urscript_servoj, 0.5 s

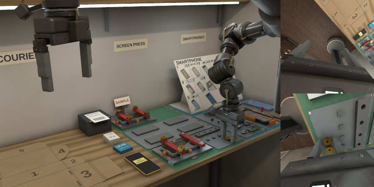R joints 73 48 -122 130 -60 -36 -75, 289 -305 870, 0 0 -100, 86 -50 0, 38. L joints 137 38 -133 99 -75 33 141, 516 366 1258, 0 0 -100, 0 -100 0, 110. Torso joints 865. Base. Camera 133 802 1391, 43 -85 -29, -90 -44 -3
servoj([1.2692, 0.8303, -2.1326, 2.2618, -1.0386, -0.6367, -1.3005]) # right
rq_move(167) # right
servoj([2.3946, 0.6704, -2.3200, 1.7262, -1.3089, 0.5806, 2.4639]) # left
rq_move(0) # left
set_torso([0.865])
set_base([0.000, 0.000, 0.0000])

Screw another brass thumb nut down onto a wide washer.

servoj([1.2643, 0.8281, -2.1314, 2.2562, -1.0346, -0.6381, -1.3133]) # right
rq_move(211) # right
set_base([0.000, 0.000, 0.0003])
